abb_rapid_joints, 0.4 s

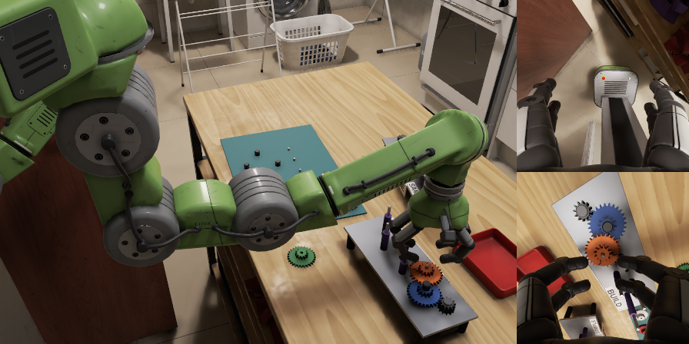R joints 51 2 68 40 124 143 -38, 380 -570 103, 0 0 -100, -36 93 0, 35, tips 18 -25 130, 18 25 131, -18 25 131, -18 -25 131. L joints -12 -48 84 83 105 165 -153, 363 138 106, 0 0 -100, 0 -100 0, 126, tips 18 74 147, 18 -74 147, -18 -74 147, -18 74 147. Torso joints 747. Base. Camera -285 -589 762, 70 37 -61, 44 -90 -4
T_ROB_R: MoveAbsJ [51.2,2.4,68.0,40.1,123.9,142.8,-38.2], vmax, fine, tool0;
T_ROB_R: g_MoveTo 34.6;
T_ROB_R: Set_thumb [18.4,-25.2,130.2];
T_ROB_R: Set_index [18.4,25.5,130.8];
T_ROB_R: Set_middle [-18.4,25.5,130.7];
T_ROB_R: Set_ring [-18.4,-25.4,130.7];
T_ROB_L: MoveAbsJ [-11.8,-48.2,83.8,82.7,104.8,165.0,-153.4], vmax, fine, tool0;
T_ROB_L: g_MoveTo 126.1;
T_ROB_L: Set_thumb [18.4,74.0,146.6];
T_ROB_L: Set_index [18.4,-74.1,146.5];
T_ROB_L: Set_middle [-18.4,-74.1,146.5];
T_ROB_L: Set_ring [-18.4,74.1,146.5];
Set_torso [746.6];
Set_base [0.0,0.0,0.0];

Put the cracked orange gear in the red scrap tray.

T_ROB_R: MoveAbsJ [51.0,1.9,64.1,42.1,127.4,138.0,-38.6], vmax, fine, tool0;
T_ROB_R: g_MoveTo 31.3;
T_ROB_R: Set_thumb [18.4,-22.2,131.2];
T_ROB_R: Set_index [18.4,22.5,130.8];
T_ROB_R: Set_middle [-18.4,22.5,130.7];
T_ROB_R: Set_ring [-18.4,-22.4,130.7];
